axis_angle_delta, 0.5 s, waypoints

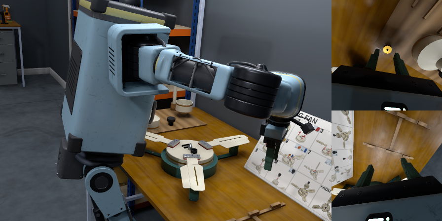R 380 -379 205, 0 0 -100, -76 -65 0, 74. L 159 312 58, 0 -1 -100, 86 52 0, 39. Base. Camera -259 -1113 668, 34 88 -34, 94 -34 6

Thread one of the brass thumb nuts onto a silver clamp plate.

right position: 0.0 0.0 0.0
left position: -0.2 0.2 -0.8; rotation: -0.47 0.25 0.85 0.5
base: 0.0 0.0 0.0
